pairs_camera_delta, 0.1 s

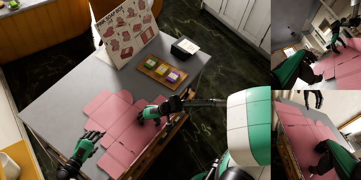R 69 169 1298, -1 55 84, -99 -11 6, 58, tips 14 10 124, 21 82 125, 4 83 125, -12 83 122, -27 85 109. L -169 237 1180, 35 -12 93, -31 92 24, 51, tips 15 -14 125, 21 -80 125, 4 -80 125, -12 -80 122, -28 -82 109. Base. Camera 1904, -1 -59 -81

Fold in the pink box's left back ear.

R: position x=+2 y=+10 z=+14 rotation rx=-0.1 ry=-0.1 rz=-0.3 grip=-3 thumb thumb_x=+3 thumb_y=+5 thumb_z=+1 index index_x=+1 index_y=+2 index_z=+1 ring ring_x=+0 ring_y=+1 ring_z=+0 | L: position x=-2 y=+0 z=+2 rotation rx=-0.1 ry=+0.1 rz=-0.1 grip=+1 thumb thumb_x=+0 thumb_y=+0 thumb_z=+0 index index_x=+0 index_y=+0 index_z=+0 middle middle_x=+0 middle_y=+0 middle_z=+0 ring ring_x=+0 ring_y=+0 ring_z=+0 | base forward=+0 left=+0 turn_left=+0.0
